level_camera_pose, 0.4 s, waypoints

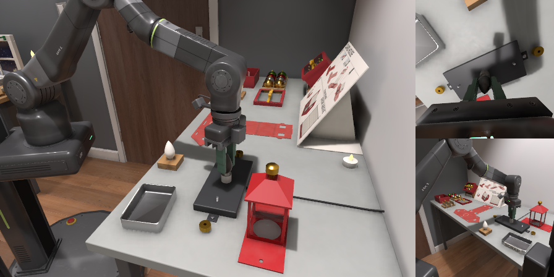R 33 382 575, 0 100 0, 61 0 80, 29. Base. Camera 451, -2 47 88, 100 4 0
R508595394500600500561500580029 B500500500

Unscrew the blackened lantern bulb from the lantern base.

R508595394500600500550500587040
